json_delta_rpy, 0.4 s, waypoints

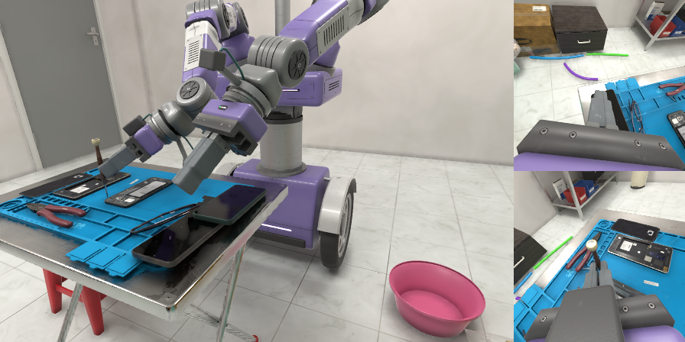R 665 -99 76, 50 -69 -53, -81 -59 0, 7. L 753 169 121, 70 -31 -64, -40 -92 0, 0. Camera 1045 421 272, -84 -42 -35, -44 90 -4

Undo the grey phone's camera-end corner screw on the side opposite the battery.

{"right": {"position": {"x": 0.0, "y": 0.0, "z": 2.0}, "grip": 0.00}, "left": {"position": {"x": 0.0, "y": 0.0, "z": 0.1}}}
